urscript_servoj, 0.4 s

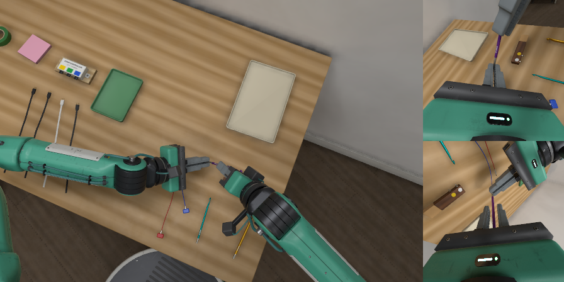R joints 69 27 -71 111 -111 58 -104, 554 76 128, 24 69 -68, -16 72 67, 18. L joints 57 60 -75 131 30 -43 -163, 549 138 72, 66 -53 -54, -75 -51 -42, 4. Torso joints 548. Camera 414 23 927, 22 15 -96, 54 -84 0
servoj([1.2068, 0.4776, -1.2416, 1.9403, -1.9437, 1.0128, -1.8076]) # right
rq_move(214) # right
servoj([0.9994, 1.0392, -1.3123, 2.2780, 0.5285, -0.7538, -2.8413]) # left
rq_move(246) # left
set_torso([0.548])

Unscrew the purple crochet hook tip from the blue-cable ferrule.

servoj([1.2490, 0.3472, -1.1869, 1.8315, -1.8777, 1.3403, -0.9580]) # right
rq_move(212) # right
rq_move(255) # left
